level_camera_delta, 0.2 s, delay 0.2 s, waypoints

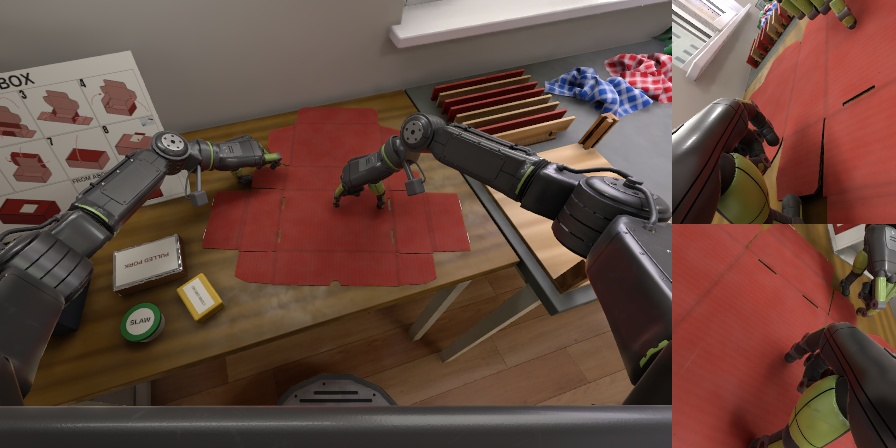R 49 592 435, -1 100 0, -100 -1 4, 57, tips 15 -3 124, 15 95 126, 6 43 74, -10 40 66, -22 39 59. L -173 594 526, 23 92 33, -90 33 -29, 32, tips 14 -13 108, 16 -77 108, 6 -44 74, -10 -41 66, -21 -39 60. Base. Head 0 57. Camera 1408, 0 84 54, 100 0 0

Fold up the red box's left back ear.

R503513497498501496499t500501501i500502500m500501500r500500500l500500501 L511483499502502493495t504495498i500500499m500500500r500500500l500500500 B500500500
